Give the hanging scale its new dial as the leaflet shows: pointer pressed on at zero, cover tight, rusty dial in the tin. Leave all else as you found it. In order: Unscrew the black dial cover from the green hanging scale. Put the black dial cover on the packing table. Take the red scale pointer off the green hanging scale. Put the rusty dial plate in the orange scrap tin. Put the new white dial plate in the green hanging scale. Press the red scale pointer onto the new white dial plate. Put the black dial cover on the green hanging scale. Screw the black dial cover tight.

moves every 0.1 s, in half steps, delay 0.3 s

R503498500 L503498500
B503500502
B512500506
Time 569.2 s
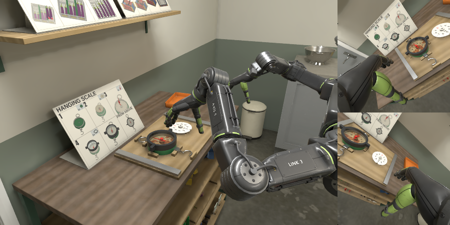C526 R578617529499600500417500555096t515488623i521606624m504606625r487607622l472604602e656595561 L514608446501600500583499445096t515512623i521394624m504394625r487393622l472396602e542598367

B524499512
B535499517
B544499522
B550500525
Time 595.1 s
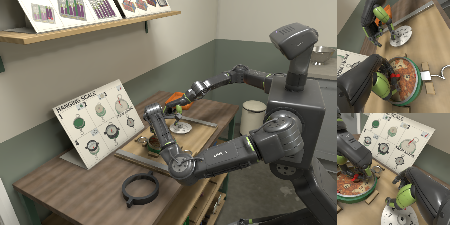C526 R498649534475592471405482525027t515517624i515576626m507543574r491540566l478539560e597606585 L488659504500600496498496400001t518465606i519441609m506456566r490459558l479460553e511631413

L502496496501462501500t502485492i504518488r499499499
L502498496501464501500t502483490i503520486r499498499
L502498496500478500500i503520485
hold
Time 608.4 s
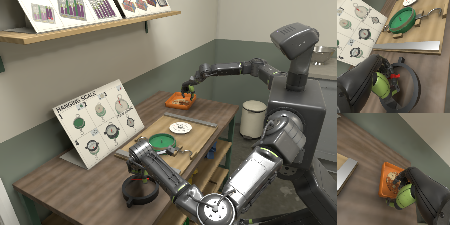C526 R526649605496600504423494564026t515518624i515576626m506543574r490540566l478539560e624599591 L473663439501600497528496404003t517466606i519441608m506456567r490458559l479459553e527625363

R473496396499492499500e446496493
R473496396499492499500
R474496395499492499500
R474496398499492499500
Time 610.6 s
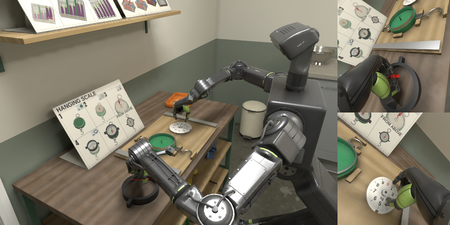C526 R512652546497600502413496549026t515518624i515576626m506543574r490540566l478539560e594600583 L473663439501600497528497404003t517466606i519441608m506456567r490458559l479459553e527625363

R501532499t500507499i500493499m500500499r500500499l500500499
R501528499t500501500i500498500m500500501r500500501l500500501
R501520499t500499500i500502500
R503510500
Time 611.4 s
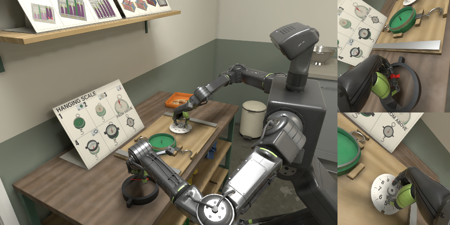C526 R512661545497600502413496549020t515522624i515572625m506543574r490540566l479539560e593604583 L473663439501600497528497404003t517466606i519441608m506456567r490458559l479459553e527625363

Ri500496500
Rt500503500i500496500
Ri500496500
Rt500503500i500496500
Rt500503500i500495500
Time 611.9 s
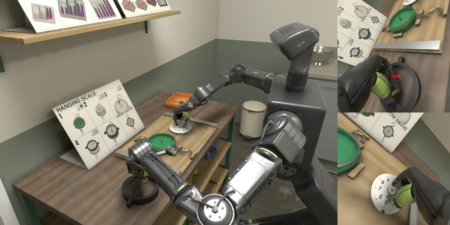C526 R512661545497600502413496549015t515526624i516568625m506543574r490540566l479539560e593604583 L473663439501600497528497404003t517466606i519441608m506456567r490458559l479459553e527625363

Ri499500500
Ri500496499m500500499r500500499l500500499 Lt501498499
Rt500506498i501492497m500500497r500500497l500500498
Rt501509498i502489497l501500497
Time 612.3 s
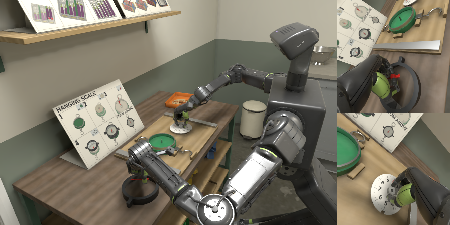C526 R512661545497600502413496549011t515528624i515565626m506543574r490540566l479539560e593604583 L473663439501600497528497404003t517466606i519441608m506456567r490458559l479459553e527625363

Rm500500497r500500497
Rt500511498m500500497r500500497l501501497
Rt500511497i501490497m500500497r500500497
Rm500500497r500500497l500500498
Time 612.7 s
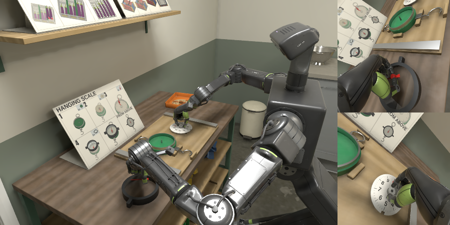C526 R512661545497600502413496549009t515529624i516563625m506543571r490540563l479539557e593604583 L473663439501600497528497404003t518466606i519442608m506456567r490458559l479459553e527625363

R501496501t501511497i501489497m500500497r500500497l500500498
R501486501t501512497m500500497l500500498
R501468499i502488497m500500497r499501498l500501498e497478500
R500446494t500505499i501495499
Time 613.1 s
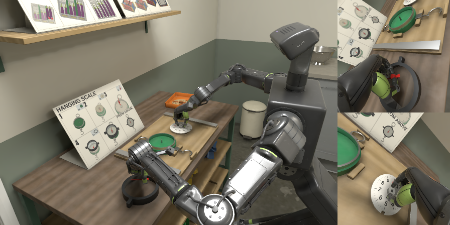C526 R512661545497600502413497549009t515529624i515563625m506544567r491540560l479539554e593604583 L473663439501600497528497404003t518466606i519442608m506456567r490458559l479459553e527625363

R492430483t500502500i500497500m500501498l500501499
R473446451t500503499i500496499r500501499l500501499
R456476423t499497502i499503502m500500510r500500508l500498507
R454494417t499498503i499503503
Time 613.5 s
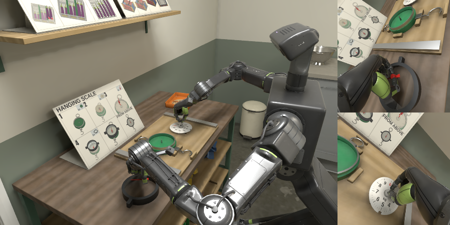C526 R511650544497600502413496549000t516539622i517553623m506544564r490541558l479541552e591598582 L473663439501600497528497404003t518466606i519442608m506456567r490458559l479459553e527626363

R473498451t499499502i499501502
R495498486t500503501i501496501
Rt500506500i501495500r500500501
Rt500503500i500497500
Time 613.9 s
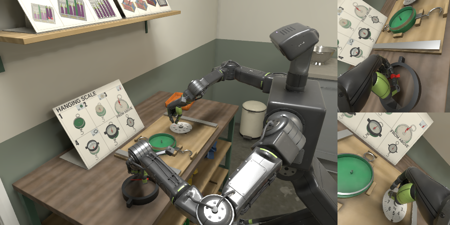C526 R502647529498600502413497549000t515537625i516555626m506544574r490540565l478539559e578597573 L472663439501600497528497404003t518466606i519442608m506456567r490458559l479459553e527626363

Rt501508497i501492497m500500499r500500499
Rt501509497i501491497m500500497r500500497l501501497
Rt501505498i501494498r500500498l501500498
R508498509t500499500i500501500l501500499
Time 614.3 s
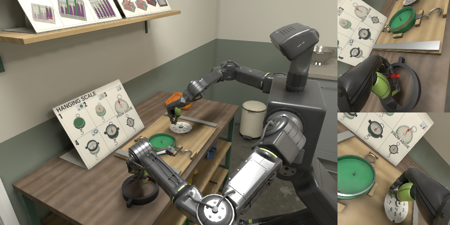C526 R503647529497600502413497549000t515540625i517552626m506544574r490540566l478539559e578597573 L473663439501600497528497404003t518466606i519442608m506456567r490458559l479459553e527626363

R515500519t500487500i499513501m500500501r500500501l500500501
R525502537t500479500i499518500m500500503r500500502l500500502
R534506553t500481500i499521500r500500502
R538508560i499513499
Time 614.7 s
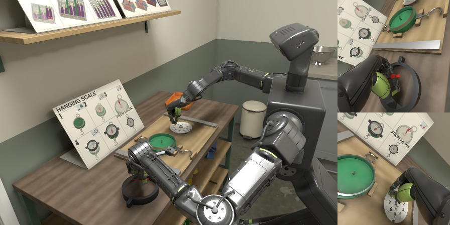C526 R504647531497600502413496549000t515537625i516555626m506544571r490540564l479539558e579597575 L473663439501600497528497404003t518466606i519442608m506456567r490458559l479459553e527626363

R536508557
R526510542
R514514520
R506510506
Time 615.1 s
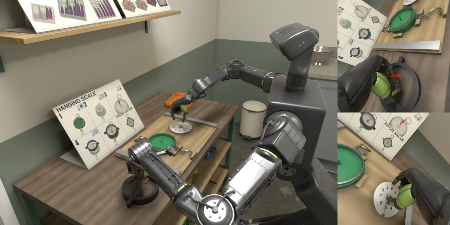C526 R511649543497600502413496549025t515519625i515574625m506544574r490540566l479539559e591598582 L473663439501600497528497404003t518466606i519442608m506456567r490458559l479459553e527626363

hold
hold
hold
R503508500t500504500i500498500
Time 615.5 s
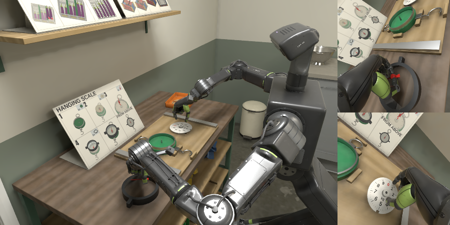C526 R512652545497600502413496549026t515518625i515575625m506544574r490540566l479539559e593599583 L473663439501600497528497404003t518466606i519442608m506456567r490458559l479459553e527626363

R503518500t501509499i501494499m500500499r500500499l500500499
R501530501t500504500i500498500m499500500r500500501l500500501
R501534501t500507498i500494499m500500499r500500499l500500499
R503532500t499497500i499501500m500500501r500500501l500500501
R503524500i500501501
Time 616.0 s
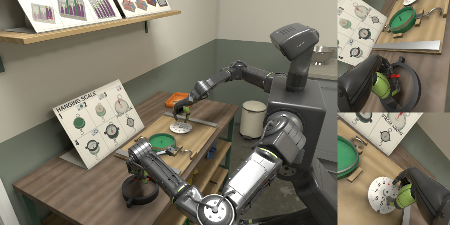C526 R512654545497600502413496549018t515524624i516571625m506544574r490540565l479539559e593601583 L473663439501600497528497404003t518466606i519442608m506456567r490458559l479459553e527626363

R503512503i500502501
hold
hold
Rt501505500i500495500
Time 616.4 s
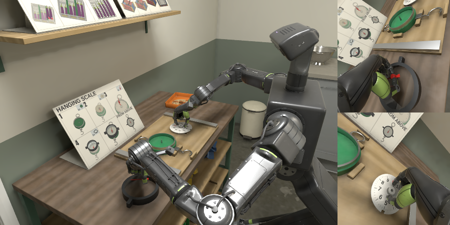C526 R512661545497600502413497549020t515523624i515572625m506544574r490540566l478539560e593604583 L473663439501600497528497404003t518466606i519442608m506456567r490458559l479459553e527626363

hold
Ri500494500
Rt500503500i500494500
Rt500503501i500494500
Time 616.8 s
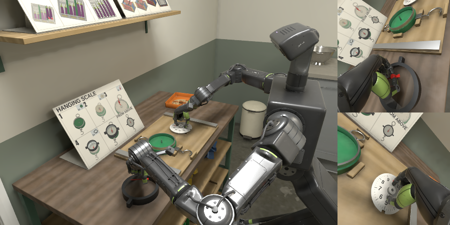C526 R512661546497600502413497549016t515525624i515569626m506544574r490540566l478539560e593604583 L473663439501600497528497404003t518466606i519442608m506456567r490458559l479459553e527626363

Ri500496500
Rt500502499i500496498r500500499l501500499
Rt500507497i501491497m500500498r500500498l501501498 Lt499498499
Rt501512496i502487496m500500497r500500497l501500497
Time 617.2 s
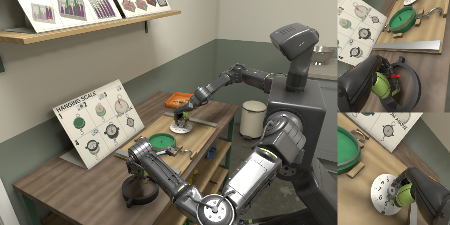C526 R512661546497600502413496549012t515527625i515564626m506544574r490540566l478539560e593604583 L473663439501600497528497404003t518466606i519442608m506456567r490458559l479459553e527626363

Rt501513497m500500497r500500497l501500497
Rt501513497m500500497r500500497
Rt501514496i502488496m500500497r500500497l500500497
Ri502487496m500500497r500500497
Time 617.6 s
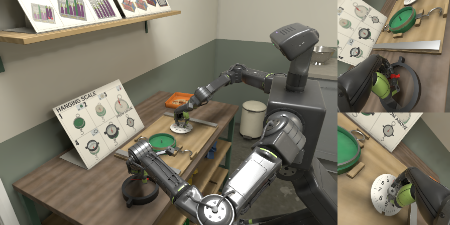C526 R512661546497600502413497549010t515528624i516562625m506544572r490540563l479539557e593604583 L473663439501600497528497404003t517466606i519442608m506456567r490458559l479459553e527626363

Rm500500497r500500497l500500498
Rm500500497r500501497l500501498
R501496499m500500497l500501498
R501484499m500500497r500501498
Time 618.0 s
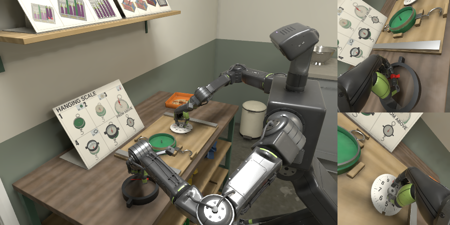C526 R512661546497600502413496549010t515529624i516562625m506544568r490540560l479539554e593604583 L473663439501600497528497404003t517466606i519442608m506456567r490458559l479459553e527626363

R501466499
R499444496m500501498r499501499l500501499
R492430483
R473446451
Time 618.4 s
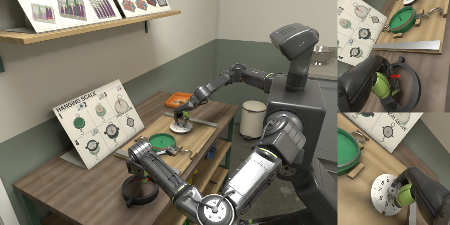C526 R512658545497600502413496549010t515529624i516562625m507544565r490541557l479540552e593602583 L473663439501600497528497404003t517466606i519442608m506456567r490458559l479459553e527626363

R456476423m500500499r500501499l500501499
R448492408
R448496406
R448498406
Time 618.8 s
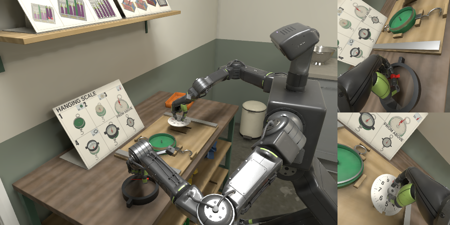C526 R507648536497600502413497549010t515529624i516562625m507545563r490542557l478541551e584598578 L473663439501600497528497404003t517466606i519442608m506456567r490458559l479459553e527626363

R450498410 L504496502
R454498414
R459500426
R474510453
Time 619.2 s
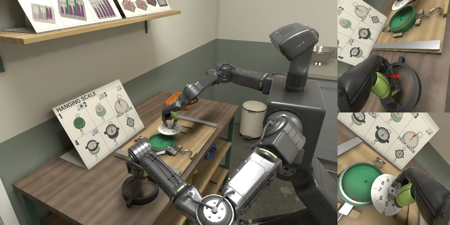C526 R494648515498600502413497549010t515529624i516562625m507545563r490542556l478542551e566598562 L473663439501600497528497404003t517466606i519442608m506456567r490458559l479459553e527626363

R491516479
R500512494
hold
hold
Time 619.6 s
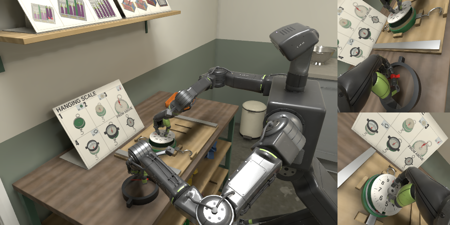C526 R488650503498600502413497549010t515529624i516562625m507545563r490542556l478542551e559599551 L473663439501600497528497404003t517466606i519442608m506456567r490458559l479459553e527626363

hold
R499502501500504500500
R496508501503506500500
R499512501503504500500
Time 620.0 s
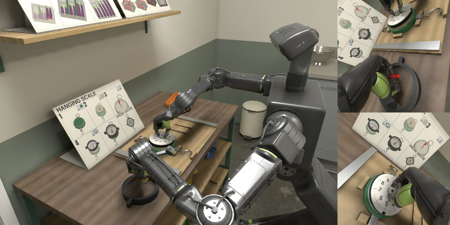C526 R488651503497600502413497549010t515529624i516562625m507545563r490542556l478542551e559599551 L473663439501600497528497404003t517466606i519442608m506456567r490458559l479459553e527626363

R501514501
R503512503
R503508500
R503502500
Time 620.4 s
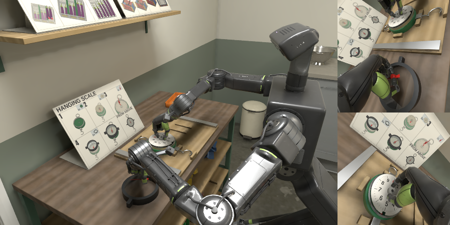C526 R487654503498600503414496552010t515529624i516562625m507545563r490542556l478542551e558600549 L473663439501600497528497404003t517466606i519442608m506456567r490458559l479459553e527626363

hold
hold
R503504503
R503510503t502513496r500501500
R503510500
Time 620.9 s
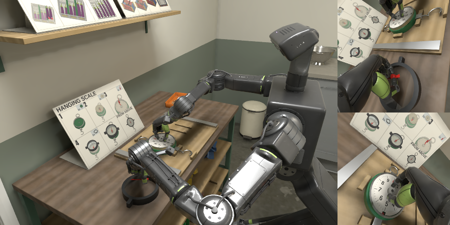C526 R487655503498600503414496552010t515529624i516562625m507545563r490542556l478542551e558601549 L473663439501600497528497404003t517466606i519442608m506456567r490458559l479459553e527626363

R503508500
hold
hold
Rt501510498i501490497
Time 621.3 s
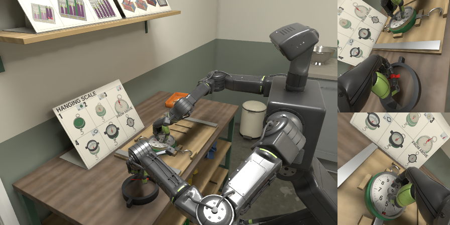C526 R487657503498600503414496552010t515529624i516562625m507545563r490543556l478542551e558602549 L473663439501600497528497404003t517466606i519442608m506456567r490458559l479459553e527626363

Rt500503499i500497499
Rt500499500i500501500
Rt500497500i500503500
Rt500495500i500505500
Rt500492500i500509500m500499505r500498503l501498504
Rt500492501i500507500m500499506r500499503l500499503
Rt500493501i500503500m500500506r500498506l501498506
Rt500491501i500503500m500500506r500499504l500499503 L503496503
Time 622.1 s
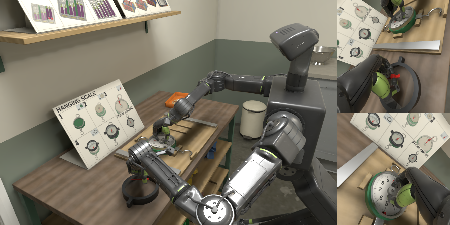C526 R487657503498600503414496552016t515525624i515567625m507545563r490543556l478542551e558602549 L473663439501600497528497404003t517466606i519442608m506456567r490458559l479459553e527626363

R503488500t500491500m500500505l500500503 L505494514500502500500
R503474503499500501500m500499504r500500502l500500502 L509488530500506500500
R505458514496496504500t500501500r500500502 L516480554500512500500
R512452527493492507500t500505500r500500502 L520474575499518501500
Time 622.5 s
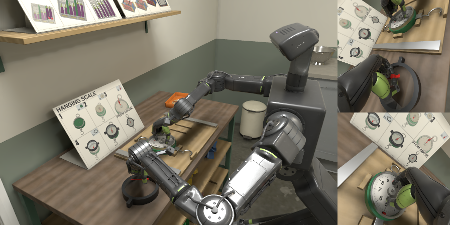C526 R487657503498600503415497552027t515517624i515574625m507544571r490541562l478539556e558602549 L473663440501600497528497404003t517466606i519442608m506456567r490458559l479459553e526626363

R520468550487486512500t500506500r500500502l501500501 L523474591499520501500
R528490570481480515500 L526474597500520500500
R531502578480478517500l500500501 L526476600500522500500
R532502577480476519500 L525480598500522500500
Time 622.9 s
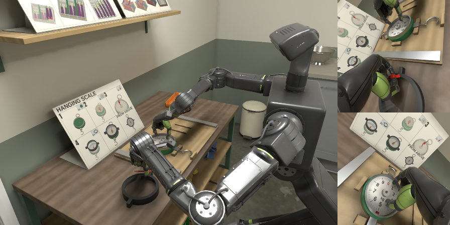C526 R488649507493600499413495548028t515516624i515575625m507543574r490541564l478539558e564599559 L476659453500600496518496402003t517466606i519442608m506456567r490458559l479459553e520628374

R530502574480476519500 L526484597501522501500
R528502570481478518500 L526488597501522501500
R523502556486484514500 L525492598500522500500
R516500537490490510500 L526496597500520500500
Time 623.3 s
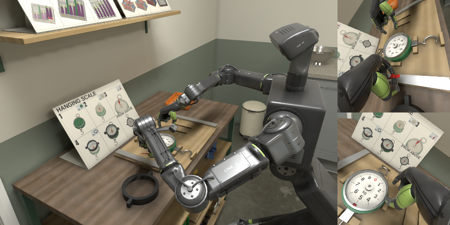C526 R494649524482597483407488534026t515518624i515575625m507543574r490541566l478539559e585604578 L481654474500600496501496400003t517466606i519442608m506456567r490458559l479459553e513629392

R508498517 L522498587501518501500m500500499
L518502571501516501500t501497499r500500499
L512510541500510500500m500500499l500500499
L507516516501504499500m500500499r500500499
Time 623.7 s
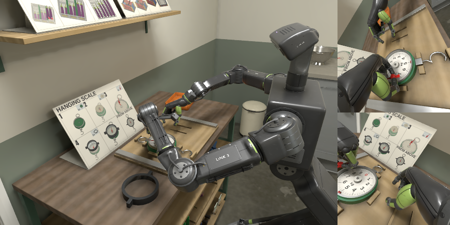C526 R498650534475593471405482525026t515518624i515575625m507543574r490541566l478539559e597606585 L487653496499600496485496401003t517466606i519442608m506456567r490458559l479459553e510628412

L503512503m500500499
L501502499501500501500
hold
hold
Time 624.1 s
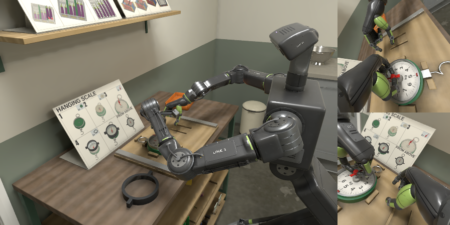C526 R498650534475593471405482525026t515518624i515575625m507543574r490541566l478539559e597606585 L489656504500600496478496402003t518466606i519442608m506456565r490458558l478459553e510628418

L501498499
hold
R500498497
R500498494
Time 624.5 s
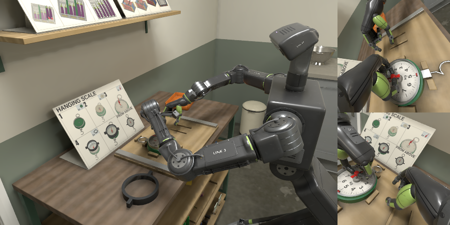C526 R498650534475593471405482525026t515518624i515575625m507543574r490541566l478539559e597606585 L488656504499600497478496402003t518466606i519442608m506456565r490458558l478459552e510628417

hold
hold
hold
L501502499500502500500
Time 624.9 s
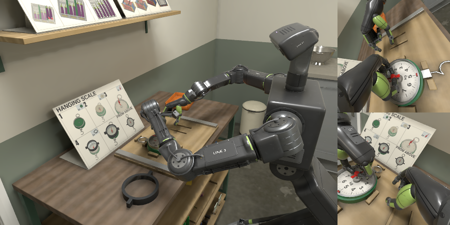C526 R498650534475593471405482525026t515518624i515575625m507543574r490541566l478539559e597606584 L488656504499600497479496402003t518466606i519442608m506456565r490458558l478459552e510629417

L500506497
L500510497500502500500
L500510497
R501498499 L503510497
L503508497
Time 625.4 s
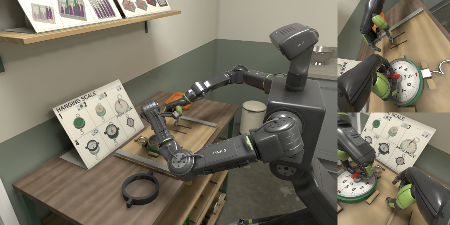C526 R498650534475593471405482525026t515518624i515575625m507543574r490541566l478539559e597606584 L488657504499600496478496403003t518466606i519442608m506456565r490458558l478459552e510629418

hold
hold
hold
R501498499 Lt500498499i500502499
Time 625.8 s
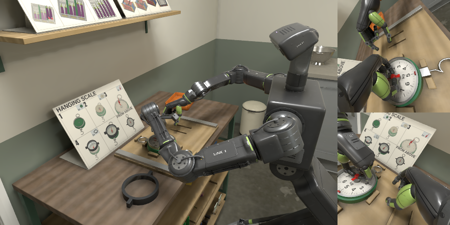C526 R498650534475593471405482525026t515518624i515575625m507543574r490541566l478539559e597606584 L488660504499600496477496403003t518466606i519442608m506456565r490458558l478459552e511630417

Lt500500499i500501500
Lt500502500i500498500
Lt500505502i500496500
Lt500505500i500496499
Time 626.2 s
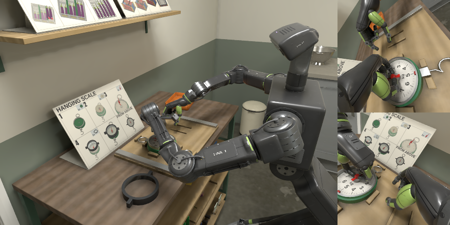C526 R498650534475593471405482525026t515518624i515575625m507543574r490541566l478539559e597606584 L488660504499600496477496403003t518466606i518441608m506456565r490458558l478459552e511630417

Lt500502500i500496500m500500501r500500501l500500501
Lm500501505r500502503l500501504
Li499499500m500500506r500503504
L501494499m500500506r500502504l500500503
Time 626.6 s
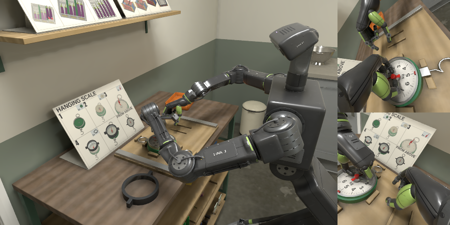C526 R498650534475593471405482525026t515518624i515575625m507543574r490541566l478539559e597606584 L488660504499600496477496403010t518471606i518437608m506456565r490458558l478459553e511630417

L501486499m500500504r500500502l501500502
L503482503m500500502r500500502
L505482509m500500502r500500502l500500502
L505488514r500500502l500500502
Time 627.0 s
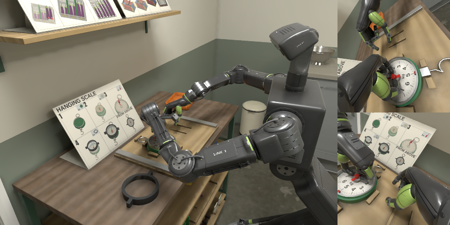C526 R498650534475593471405482525026t515518624i515575625m507543574r490541566l478539559e597606584 L488659504499600496477496403010t518471606i518436608m506456572r490461563l478460557e511630417

L505494517
L505498511r500499501l501501501
hold
hold
